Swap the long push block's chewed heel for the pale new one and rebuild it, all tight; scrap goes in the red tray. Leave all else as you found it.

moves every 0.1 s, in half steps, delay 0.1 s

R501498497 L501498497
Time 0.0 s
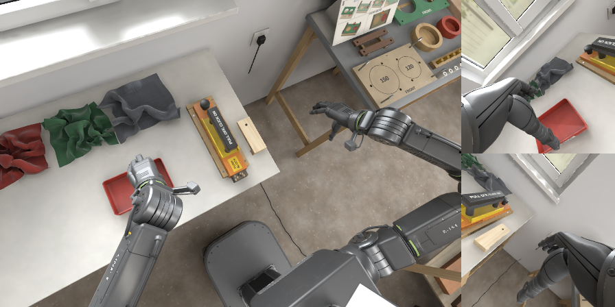C572 R590660323500600500449500586081t513490603i518589604m503590605r489590602l476588586e669619268 L470659279500600500551500414081t513510603i518411604m503410605r489410602l476412586e460620186

R501494497 L501496497
R501486497e498486501 L501486497e501488502
R501472497e498472501 L501472497e499474503
R501456497e498456501 L501456497e499458503
R501442497e498446501 L501442497e501448502
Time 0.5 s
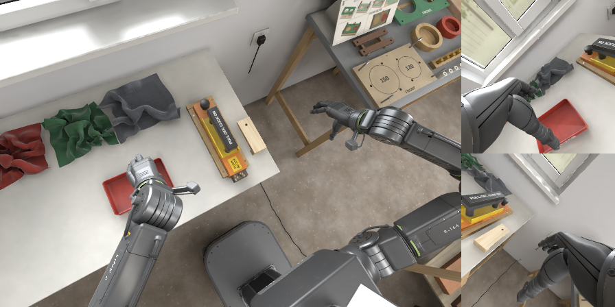C572 R590658323500600500449500586081t513490603i518589604m503590605r489590602l476588586e669617268 L470657279500600500551500414081t513510603i518411604m503410605r489410602l476412586e461618186

R501432497e497440499 L501434497e501442502
R501434497e497440499 L501434497e501440502
R501438497e498440501 L501438497e501442502
R501440497e498442501 L501440497e501442502
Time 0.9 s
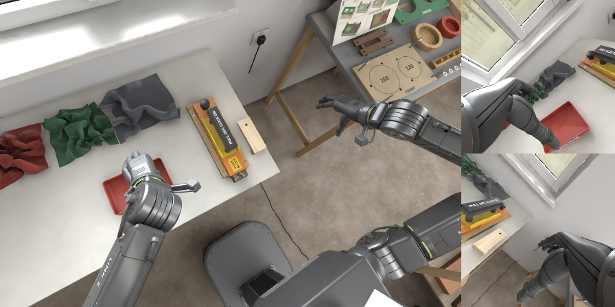C572 R590648323500600500449500586081t513490603i518589604m503590605r489590602l476588586e669609268 L470648279500600500552500414081t513510603i518411604m503410605r489410602l476412586e461610186

R502440499e498442501 L501440497e501444502
R502444499e498442501 L501444497e499444503
R501444497e498442501 L501444497e499444503
R501444497e498442501 L501444497e499444503
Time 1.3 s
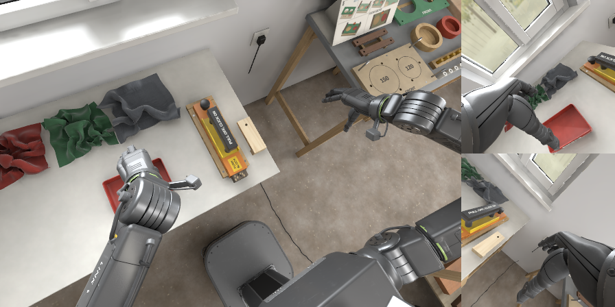C572 R590639323500600500449500586081t513490603i518589604m503590605r489590602l476588586e669600268 L470638279500600500551500414081t513510603i518411604m503410605r489410602l476412586e461601186

R501442497e498442501 L501442497e499444503
R501440497e498442501 L501440497e499442503
R501440497e498440501 L502440499e499442503
R501440497e498440501 L502440499e499440503
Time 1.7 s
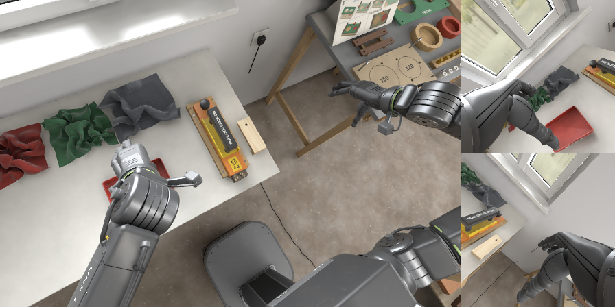C572 R590631323500600500449500586081t513490603i518589604m503590605r489590602l476588586e669591268 L470630279500600500551500414081t513510603i518411604m503410605r489410602l476412586e461592186

R501440497e498440501 L501440497e501440502
R501446497e499442503 L501446497e501442502
R501454497e501446504 L501456497e498446501
R501470497e501460504 L501470497e497462502
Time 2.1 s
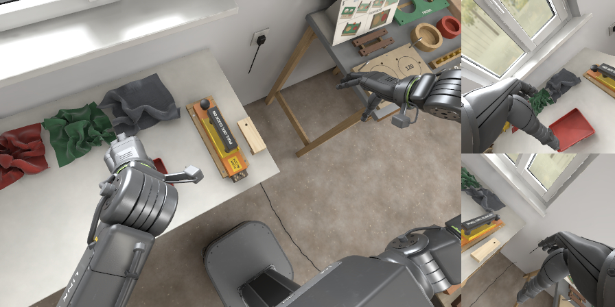C572 R590621323500600500449500586081t513490603i518589604m503590605r489590602l476588586e669582268 L470621279500600500551500414081t513510603i518411604m503410605r489410602l476412586e461583186

hold
hold
hold
hold
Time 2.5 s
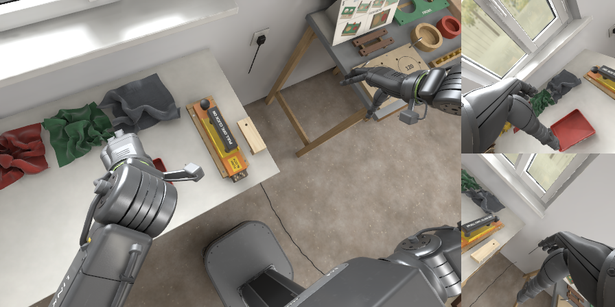C572 R590618323500600500449500586081t513490603i518589604m503590605r489590602l476588586e669577269 L470617279500600500551500414081t513510603i518411604m503410605r489410602l476412586e460578186

hold
B503499497
B513498489
B527495478
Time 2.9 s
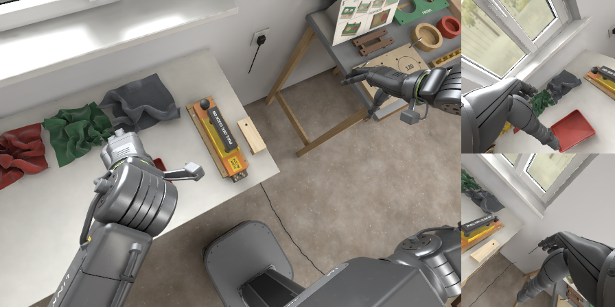C572 R591618323500600500449500586081t513490603i518589604m503590605r489590602l476588586e670577269 L471617280500600500551500414081t513510603i518411604m503410605r489410602l476412586e460578186

B538492469
B545490464
B546491463
B541492467
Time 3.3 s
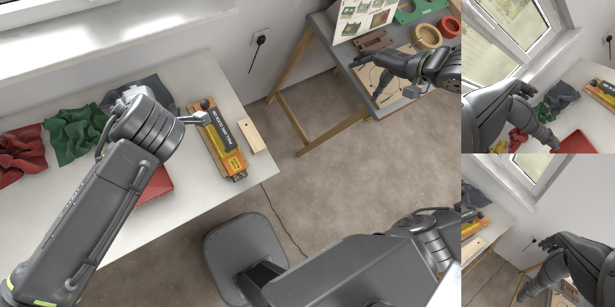C572 R597618338500600500457500590081t513490603i518589604m503590605r489590602l476588586e671577275 L474617306500600500543500410081t513510603i518411604m503410605r489410602l476412586e456578210

B530494474
B517496485
hold
hold
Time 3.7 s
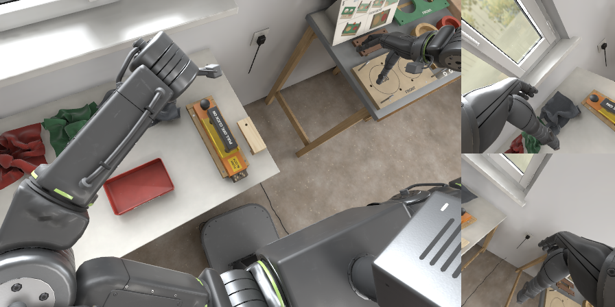C572 R604618348500600500463500593081t513490603i518589604m503590605r489590602l476588586e674577280 L479617324500600500537500407081t513510603i518411604m503410605r489410602l476412586e453578232

hold
hold
hold
hold
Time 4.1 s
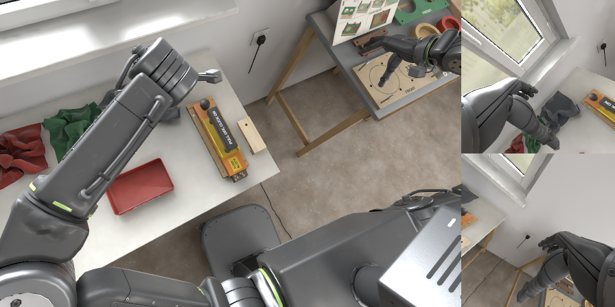C572 R603618347500600500463500593081t513490603i518589604m503590605r489590602l476588586e673577280 L478617322500600500537500407081t513510603i518411604m503410605r489410602l476412586e453578232

hold
hold
hold
hold
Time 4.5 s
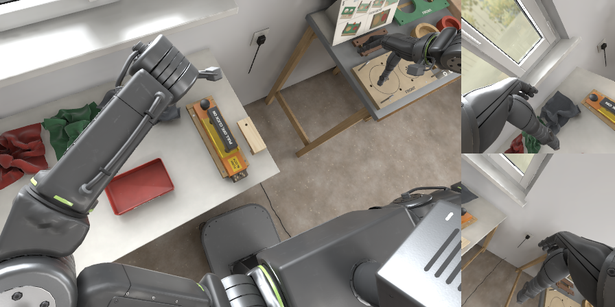C572 R603618347500600500463500593081t513490603i518589604m503590605r489590602l476588586e673577280 L478617322500600500537500407081t513510603i518411604m503410605r489410602l476412586e453578232

hold
hold
hold
hold
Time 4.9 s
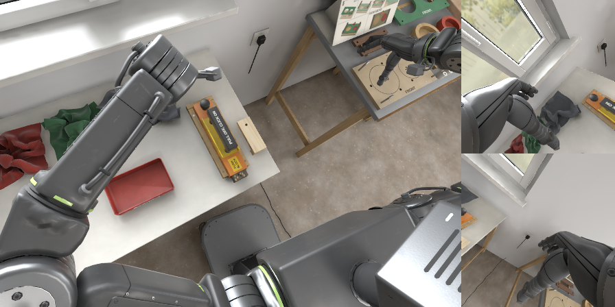C572 R603618347500600500463500593081t513490603i518589604m503590605r489590602l476588586e673577280 L478617323500600500537500407081t513510603i518411604m503410605r489410602l476412586e453578232

R502500496
R509504499
R518512502499500503500e512516497
R530522506499498506500e523530495
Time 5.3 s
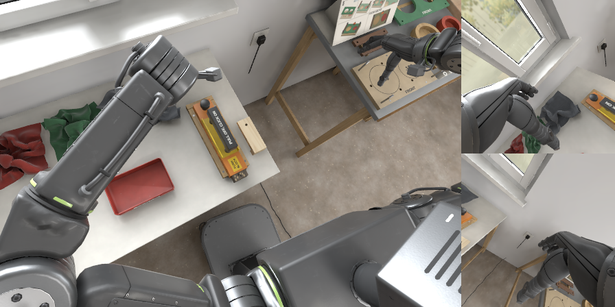C572 R604618347500600500463500593081t513490603i518589604m503590605r489590602l476588586e673577280 L478617322500600500537500407081t513510603i518411604m503410605r489410602l476412586e453578232

R543538507498496508500e532548491
R549554509499492510500e541568492
R548574507498488511500e543588496
R532592505497480514500
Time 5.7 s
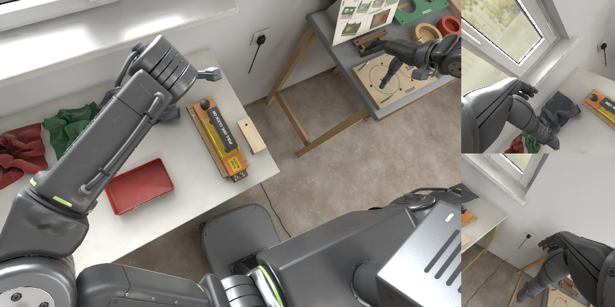C572 R610624349495600499461499592081t513490603i518589604m503590605r489590602l476588586e678584279 L478617323500600500537500407081t513510603i518411604m503410605r489410602l476412586e453578232

R510612501497472514500e532618515
R477624494498462516500e520628527
R437632484500450514500e506636546
R395630471503438515500e485644565
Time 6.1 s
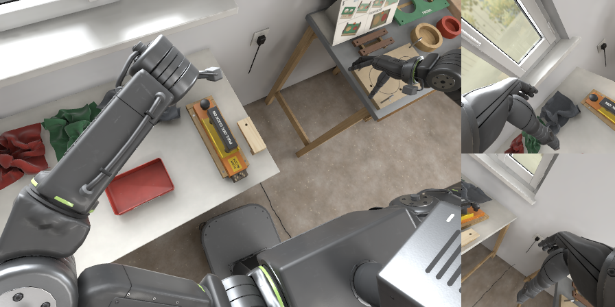C572 R612642350488599496448497585081t513490603i518589604m503590605r489590602l476588586e684601280 L479617323500600500537500407081t513510603i518411604m503410605r489410602l476412586e453578232

R357624457508428512500e465644581
R330610442514418510500e442622593
R312594425520412506500e422594604
R304578409527406504500e405566610
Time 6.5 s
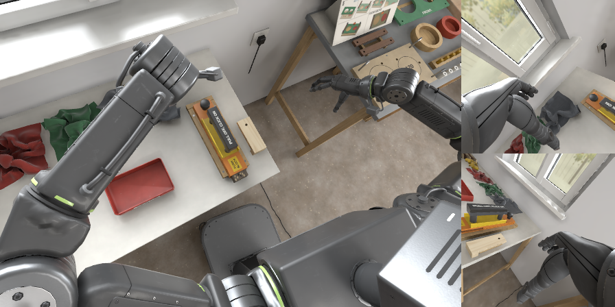C572 R590661344483598494420490559081t513490603i518589604m503590605r489590602l476588586e681623290 L479617323500600500537500407081t513510603i518411604m503410605r489410602l476412586e453578232

R311564394532402498500e393542611
R333556387536404496500e386520604
R359548387539408494500e387496594
R389546393539414491500e392482580
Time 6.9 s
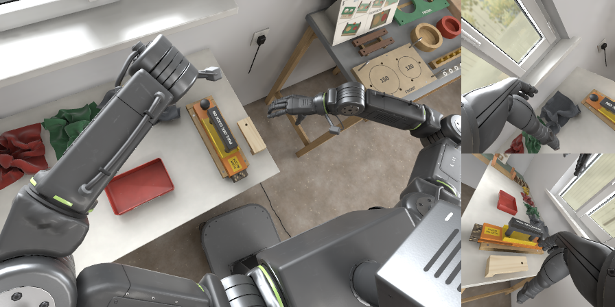C572 R562672329485599502402485510081t513490603i518589604m503590605r489590602l476588586e665632307 L478617323500600500537500407081t513510603i518411604m503410605r489410602l476412586e453578232

R416542405538422489500e399468569
R440538420534434490500e414464554
R461532437529446490500e428468540
R478526455522458490500e445470529
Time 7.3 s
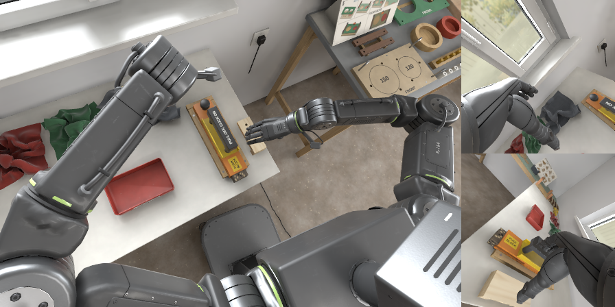C572 R548679315487598516406493467081t513490603i518589604m503590605r489590602l476588586e650628319 L478617323500600500537500407081t513510603i518411604m503410605r489410602l476412586e453578232

R487518470514472493500e460478519
hold
R499504491503494498500
hold
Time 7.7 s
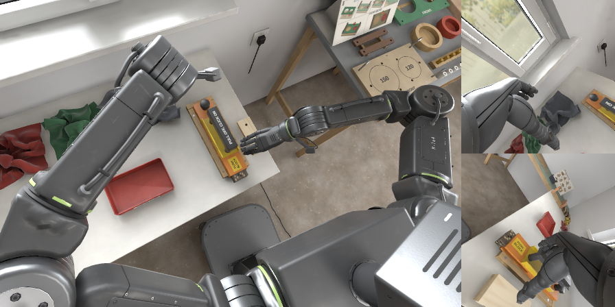C572 R545682311488597522412500453081t513490603i518589604m503590605r489590602l476588586e642624323 L478617323500600500537500407081t513510603i518411604m503410605r489410602l476412586e453578232

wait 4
R502498496
hold
hold
hold
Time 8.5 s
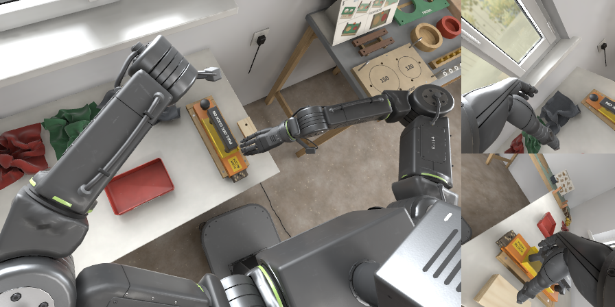C572 R545682310488597523412500452081t513490603i518589604m503590605r489590602l476588586e642624323 L478617323500600500537500407081t513510603i518411604m503410605r489410602l476412586e453578232

hold
L506506498498504501500
L517526501494518502500
L538556504486542504500
L565592505477570505500e491544549
L590626503474596505500e490566564
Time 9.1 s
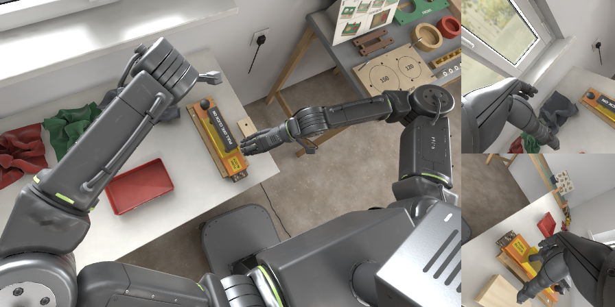C572 R545681310488597523412500452081t513490603i518589604m503590605r489590602l476588586e642624323 L480620323499600497530498405081t513510603i518411604m503410605r489410602l476412586e453579233

L612648496475618502500e488586573
L627660486481632496500e489604574
L637658475491636489500e493614569
L637646468502630482500e497620562
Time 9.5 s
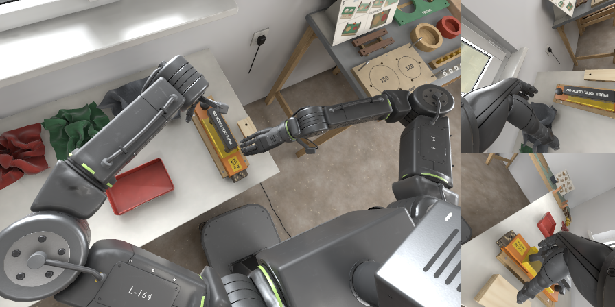C572 R545682311488597523412500452081t513490603i518589604m503590605r489590602l476588586e642624323 L495641323491599486474484405081t513510603i518411604m503410605r489410602l476412586e452590244

L629626463511616476500e496620545
L611600465517596475500
L588574471518572476500
L558546479515546483500
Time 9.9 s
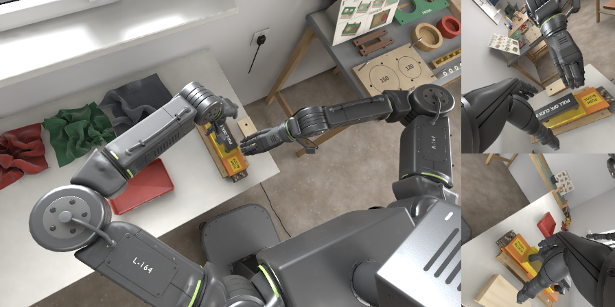C572 R546681311488597523412500452081t513490603i518589604m503590605r489590602l476588586e642624323 L515662318493600493421490440081t513510603i518411604m503410605r489410602l476412586e451608252

L532524486510526489500
L514510493
hold
hold
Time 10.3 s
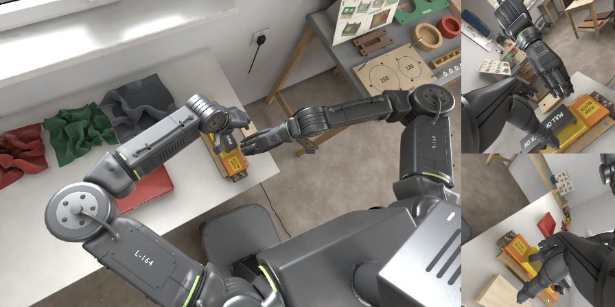C572 R546682310488597523412500452081t513490603i518589604m503590605r489590602l476588586e642624323 L522668316500600500410500457081t513510603i518411604m503410605r489410602l476412586e451615253

hold
hold
L501498497
hold
L501496494
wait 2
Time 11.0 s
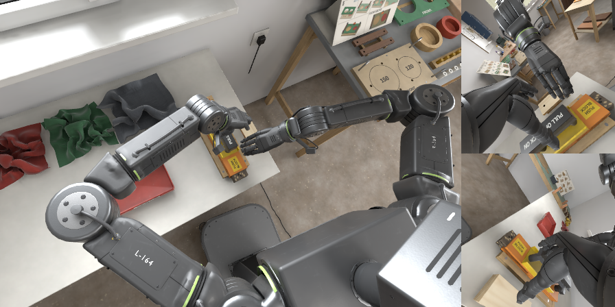C572 R546682310488597523412500452081t513490603i518589604m503590605r489590602l476588586e642624323 L523668316500600500409500458081t513510603i518411604m503410605r489410602l476412586e451615253

hold
R501502497501500502500 L501500497m500501500r500501500
R498520489505498504500 L502512496t500494501i500506501m500506500r500506500l500504502
R496542479511498505500 L502526496t500489501i500511501m500512500r500512500l500509504
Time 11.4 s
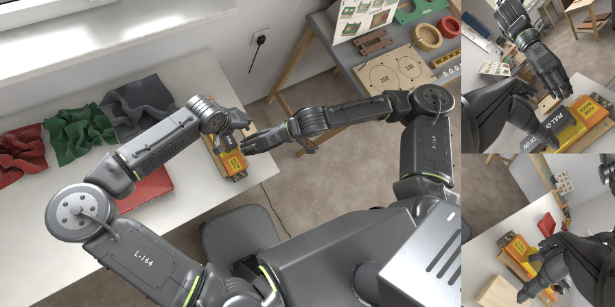C572 R545682310488597523412500452081t513490603i518589604m503590605r489590602l476588586e642624323 L523668316500600500409500458081t513510603i518411604m503411605r489411602l476412586e451615253

R491572465515498509500 L504538495498500501500t500488501i500513501m500512500r500512500
R488594456520500513500 L502544496t500488500i500511500m500512500r500512500l500505502
R489596462518500512500 L502546496t500488500i500511500m500512500r500512500l501507502
R493586471513500508500 L502546496t500495500i500501500m500501500r500505500l501507502
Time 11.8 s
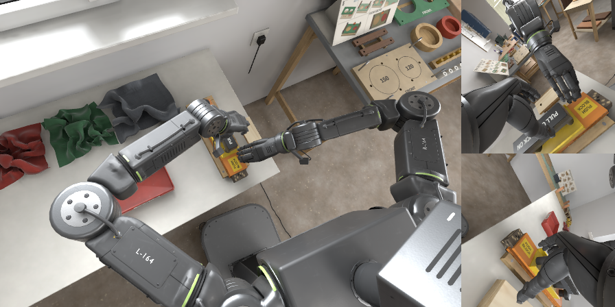C572 R544693306483594530412500452081t513490603i518589604m503590605r489590602l476588586e641631322 L523674315500600500409500457056t513495605i518427606m503427605r490426602l476421590e452617254

R496566483 L501548494t501478497i500510499m500506499r500505500l500509501
R499550491 L502546496t500497500i500504500m500504500
R499536496 L501544497t501487498i500508499m500507499l500503500
R501530497 L501538497t499507501i500499500m500501500
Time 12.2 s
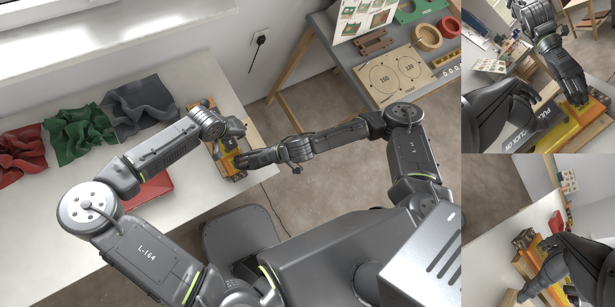C572 R543703304481592534412500452081t513490603i518589604m503590605r489590602l476588586e640642320 L523681315500600499409500458035t513482604i518435605m503433605r490433602l477431591e452621254

L501528497
R500520500 Lt499507501
Ri503498501 Lt500503500
Ri504497502 Lt500501500
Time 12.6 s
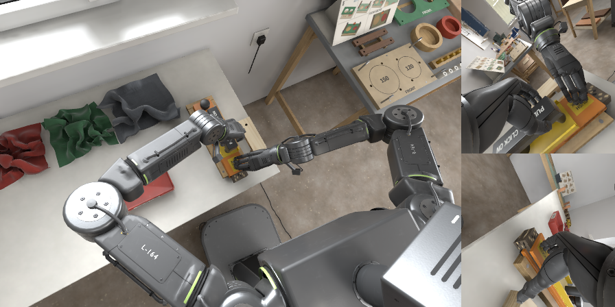C572 R543705303478592533413497451081t513490603i514591603m502590605r489590602l476588586e641643319 L524686315500600499409499458041t512488605i518434605m503434605r490433602l477431591e452624255

Ri504496502m502499501
Rm503499501 Lt500499500
Ri505496502m503499501
Ri505495502
Ri506495502m503499501 L496500501
Rm503499501 L494500502
Ri506494503m504499501
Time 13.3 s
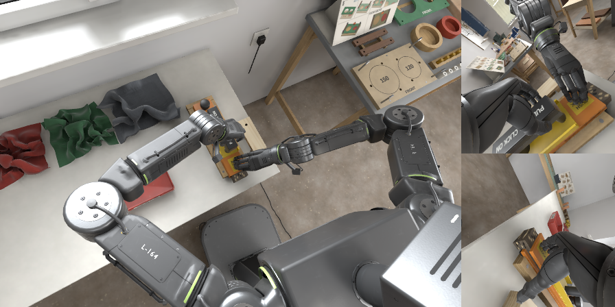C572 R543704303477592533413495451081t513490603i515591603m502590605r489590602l476588586e641643319 L523686315500600500409499458041t512488605i518434605m503434605r490433602l477431591e452624254

Ri507493503
hold
Ri507493503
Ri508493503
hold
Lt500495500i500505500m500504500r500505500l500506500
hold
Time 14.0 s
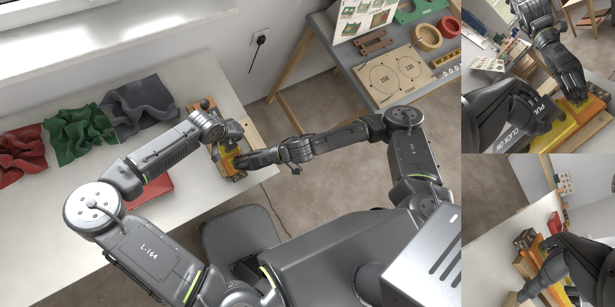C572 R543704304477592533413495452081t513490603i516590604m504589605r489590602l476588586e641643319 L523686315500600499409500458041t512487605i518434605m503434605r490434602l477432592e452624254

Ri508493502 Lt500495500i500505500m500504500r500505500l500506500
Lt500495500i500505500m500504501r500505500l500505500
Rm502501500 Lt500500499i500499500m500504501r500505500l500505500
Ri508493502 Li500499500m500505500r500505500l500505500
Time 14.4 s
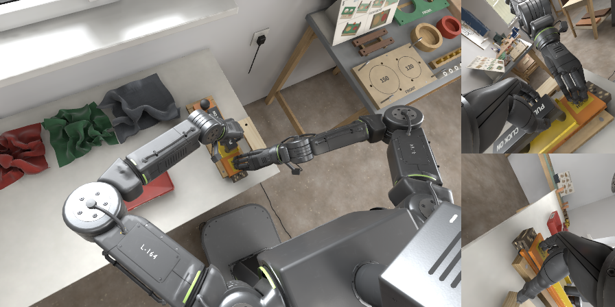C572 R543704304477592533413495452081t513489603i517589604m504589606r489590602l476588586e641643319 L523686315500600500409500458032t512483605i518439606m503439606r490440602l477440592e452624254

Rm501501500 Lt501490498i500506499m500502499r500501499l500503500
Ri509493502m501502500 Lt503472492i500515496m500505497r500504499
Lt505459483i499521493m500509496r500505498
Lt505458480i499523492m500511496l500502500
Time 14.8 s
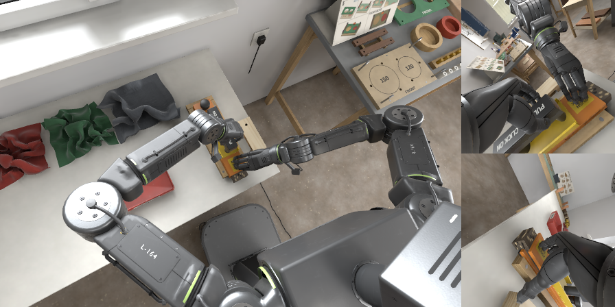C572 R543704303477592533412495452081t513489603i517589604m504590605r489590602l476588586e641644319 L523686315500600500409500458028t513481604i518440605m503440605r489441602l477443592e452624254

Lm500512496r501506498l500503500
Rm500501500 Lm501512496
Ri510493502 L499498498500498500500l501503500
Lt505459479e498490501
Rm499500500
Rm499499500 L501494497
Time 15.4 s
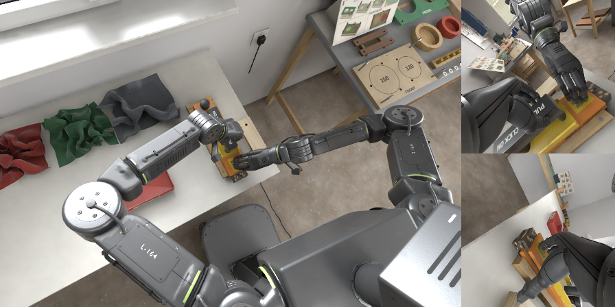C572 R543704304477592533413495452081t513489603i517589604m504591605r489590602l476588586e641644319 L523686315500600500410499457028t513480604i518440605m504440605r490441602l477444592e452624254

L502490499
L502488499
Ri511493502 L501484497
Ri511494501 L499486498
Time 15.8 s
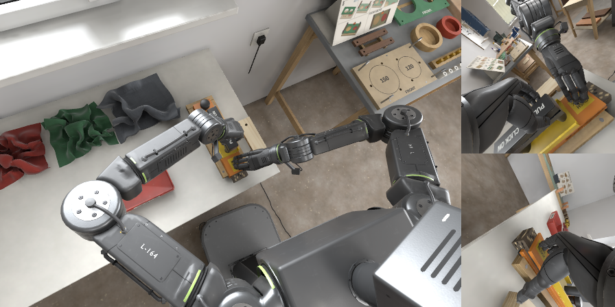C572 R543704304477592532413495452081t513489603i517589604m504590605r489590602l476588586e641644319 L523685315500600499410499457028t513480604i518440605m504440605r490441602l477444592e452623255

Ri511494501 L499490498i499524492l500501500
hold
Ri511495501 L499496498t504460480l499499500
Ri511495501
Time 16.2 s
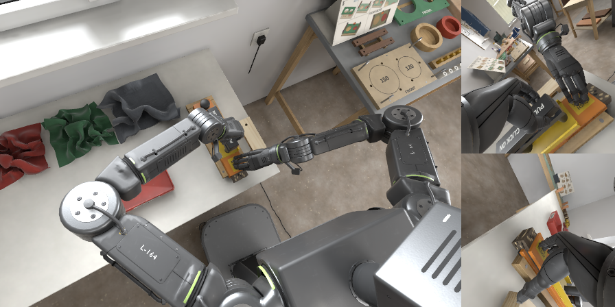C572 R543704304477592533412495452081t513489603i517589604m503590605r489590602l476588586e641644319 L523683315500600499410499457028t513480604i517440605m504440605r490441602l477446592e452622254

Ri511496501
Ri512496501
hold
R502516499 L500488500t503464484i500521493m500511496r500505499
R502512499i512496501 L499466498t502468487i500519494m500510497
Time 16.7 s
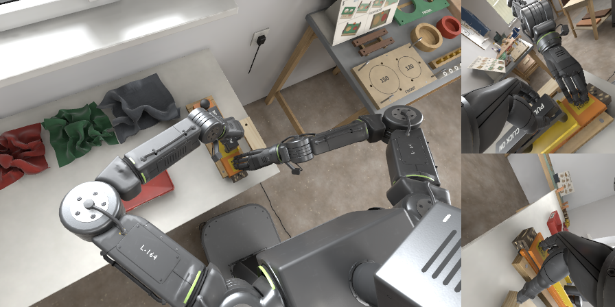C572 R543704304477592533412495452081t513489603i517590604m503590605r489590602l476588586e641644319 L523683315500600499410499457028t513480604i517440605m504440605r490441602l477445592e452622254

R502510499i512496500 L485448491t501471489i500518495m500509497
Ri512496500 L457440475t501473490i500517495m500508497l500499500
Ri511496500 L427448457t500474491i500516495
L399466442502500499500t500475492i500515496e452486402
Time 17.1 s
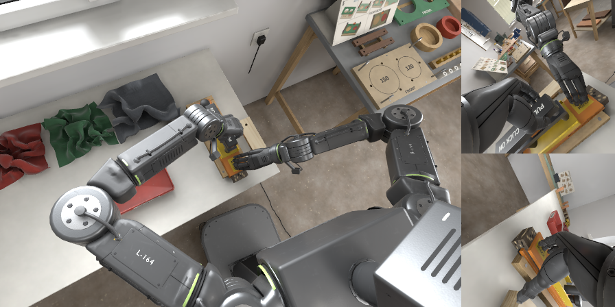C572 R543704304478592533412496452081t513489603i520590604m503590605r489590602l476588586e641644319 L520676314500600500410500457028t513480604i517440605m503440605r489441602l477445592e451619252

R502512496i509497500 L387494433t500476492m501507498r500504499
Ri509497500 L385526434i500514497
L405558443t501476493i500513497
Ri508498500 L436584461t501477493r501504499
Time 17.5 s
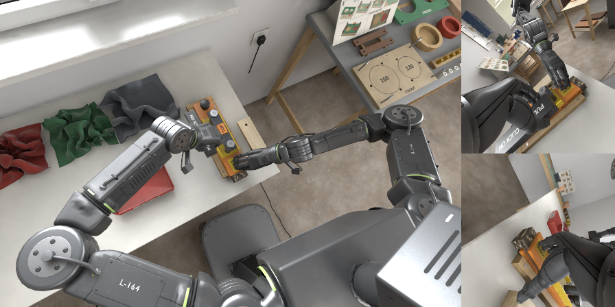C572 R543704304478592533412496452081t513489603i520590604m503590605r489590602l476588586e641643319 L503675304500600501410501457029t512481604i518440605m504440605r489441602l477445592e443618236

Ri508498500 L465596480
L485598491
Ri508499500 L495596496
L499594496e509532521
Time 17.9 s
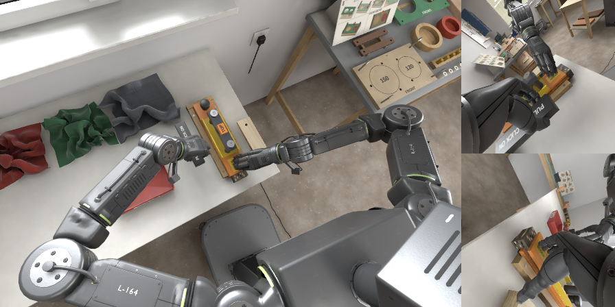C572 R543704304478592533412496452081t513489603i519590604m503590605r489590602l476588586e641643319 L496690301500600500410500457029t512481604i518440605m504440605r490441602l477445592e442624230

Ri507499500 L501594497
L501594497
L499586498
Ri507499500 L501574497
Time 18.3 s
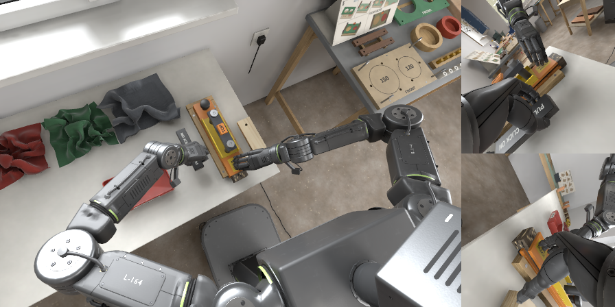C572 R543704304478592533412496452081t513489603i519591604m503590605r489590602l476588586e641644319 L496705301500600500410500457029t512481604i518440605m504440605r490441602l477445592e443630233

L501554497
hold
Ri507500500
hold
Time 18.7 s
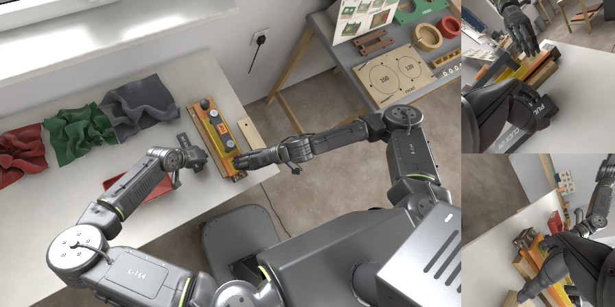C572 R543704304478592533412496452081t513489603i519591604m503590605r489590602l476588586e641643319 L496713301500600500410500457029t512481604i518440605m504440605r490441602l477444592e445635234

hold
Ri507499500
L499500498
Ri506498500 Lt500488498i500507499m500503499r500502499
Lt501500500i500501500m500501500r500501500
Ri506499500 Lt500501500i500499500m500499500r500499500l500499500
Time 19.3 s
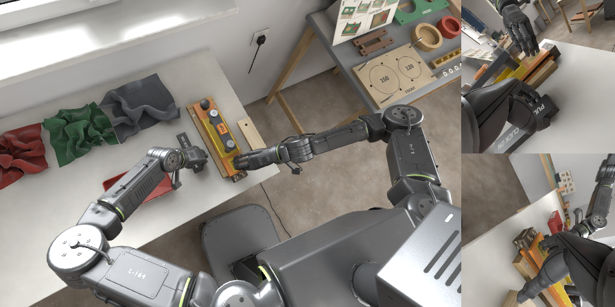C572 R543704304478592533412497452081t513490603i518591603m503590605r489590602l476588586e641643319 L496713301500600500410500457030t512482605i518440606m504440605r490440602l477445592e445635234

Lt500501500i500498500m500498500r500498500l500498500
Lt500501500i500497500m500497500r500497500l500497500
Lt500502500i500497500m500497500r500497500l500496500
Lt500506500i500494500m500494500r500494500l500489500
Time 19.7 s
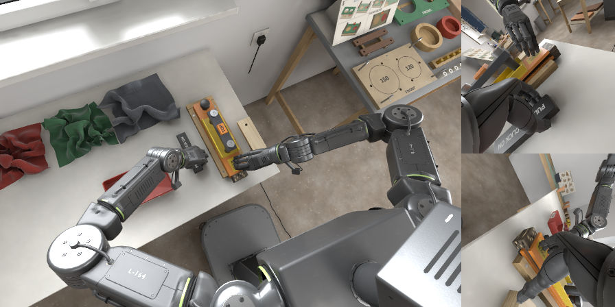C572 R543704304478592533412497452081t513490603i518591603m503590605r489590602l476588586e641643319 L496713301500600500410500457035t512484605i518437606m504437606r490438602l477442592e445635234

Li500497500m500496500l500489500
Lt500503500
hold
hold
hold
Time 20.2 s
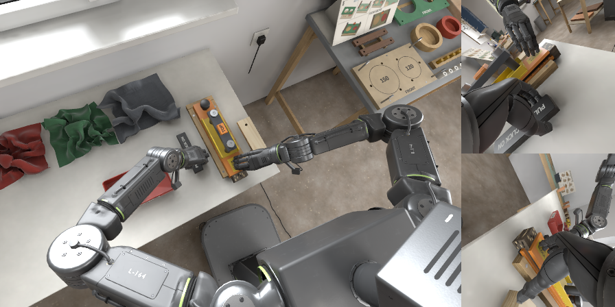C572 R543704304478592533412497452081t513490603i518591603m503590605r489590602l476588586e641643319 L496713301500600500410500457044t512489605i518433606m504433606r490433602l477431592e445635234

L500492500
L500476500
L500448500
L501418497
Ri506500500 L501392497e487448484
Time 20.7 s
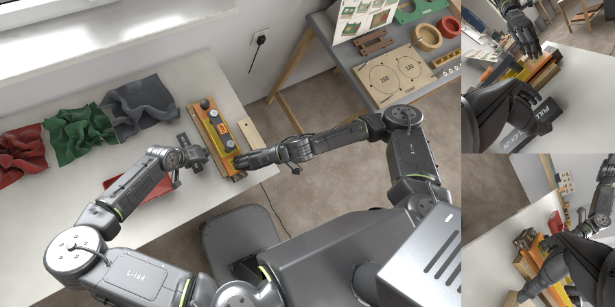C572 R543704304478592533412497452081t513490603i518591603m503590605r489590602l476588586e641643319 L496709301500600500410500457044t512489605i518433606m504433606r490433602l477431592e444634234

L502374499
L513368508500504500500
L534374523500510500500
L564400542500518500500
